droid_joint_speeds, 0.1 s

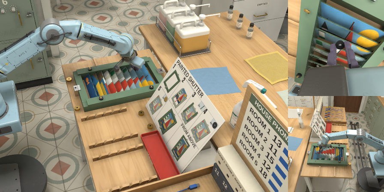R joints -2 56 -14 59 16 60 -70, 787 -12 928, 32 21 -92, 54 -84 0, 20. Torso joints 495. Base. Camera 329 -1312 1968, 28 69 -67, 93 -36 2

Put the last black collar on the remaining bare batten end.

[-0.29, 0.29, -0.10, -0.63, -0.18, 0.28, 0.43, 1.00, 0.000, 0.000, 0.000, 0.00]
